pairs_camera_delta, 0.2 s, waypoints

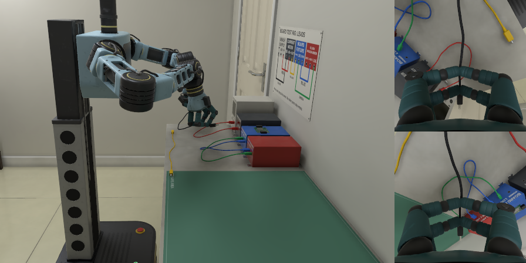R 29 -13 1253, 25 89 37, 63 -44 64, 0, tips 19 -5 109, 19 6 109, -19 5 108, -19 -6 108. L -1 -91 1489, 22 96 17, -76 6 65, 0, tips 19 4 109, 19 -6 109, -19 -6 108, -19 5 108. Base. Camera 509, 3 -95 -33

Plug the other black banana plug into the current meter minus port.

R: position x=+11 y=-16 z=+50 rotation rx=+0.4 ry=-10.9 rz=-3.7 thumb thumb_x=+0 thumb_y=+13 thumb_z=-12 index index_x=+0 index_y=-19 index_z=-19 middle middle_x=+0 middle_y=-16 middle_z=-15 ring ring_x=+0 ring_y=+17 ring_z=-16 | L: position x=+16 y=-6 z=+28 rotation rx=+4.2 ry=+10.4 rz=+4.1 thumb thumb_x=+0 thumb_y=-13 thumb_z=-12 index index_x=+0 index_y=+19 index_z=-19 middle middle_x=+0 middle_y=+17 middle_z=-17 ring ring_x=+0 ring_y=-17 ring_z=-17 | base forward=+0 left=+1 turn_left=+0.0
